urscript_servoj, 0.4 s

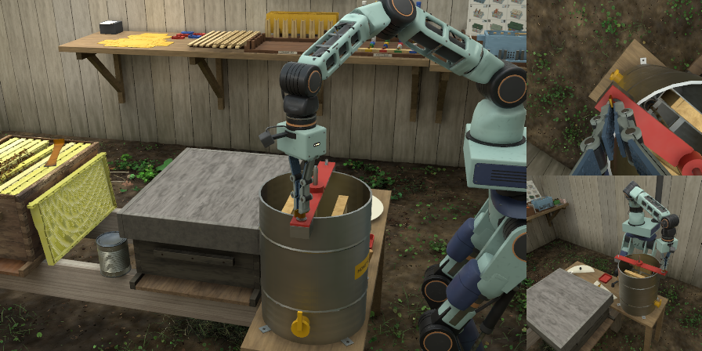R joints -19 56 49 70 -40 72 -167, 467 429 408, -1 0 -100, 81 -59 -1, 3. Torso joints 373. Base. Camera 232 1605 1000, 24 -88 -40, -97 -25 -2
servoj([-0.3235, 0.9694, 0.8578, 1.2201, -0.7043, 1.2553, -2.9154])
rq_move(250)
set_torso([0.373])
set_base([0.000, 0.000, 0.0000])

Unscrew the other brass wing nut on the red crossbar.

servoj([-0.3238, 0.9629, 0.8580, 1.2190, -0.7031, 1.2533, -2.9072])
rq_move(177)
set_base([0.000, 0.000, 0.0005])
